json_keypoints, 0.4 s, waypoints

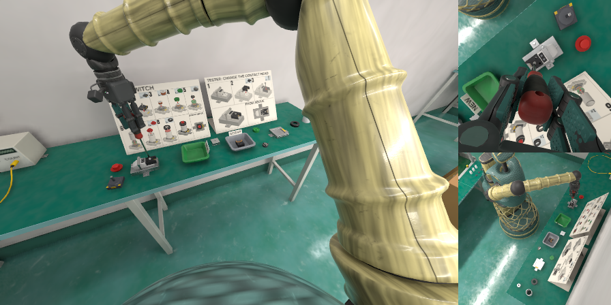R 643 279 220, 2 -1 -100, 59 81 0, 31. Head -6 41. Camera 134 -9 497, 75 -8 -66, -10 -99 0
{"arm": {"points": [640.5, 279.9, 339.5, 627.8, 258.5, 219.5, 657.5, 299.6, 219.7]}, "head": [-0.105, 0.717]}

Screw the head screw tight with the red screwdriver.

{"arm": {"points": [640.9, 279.0, 338.6, 645.4, 270.0, 218.6, 639.6, 289.2, 218.6]}, "head": [-0.102, 0.716]}
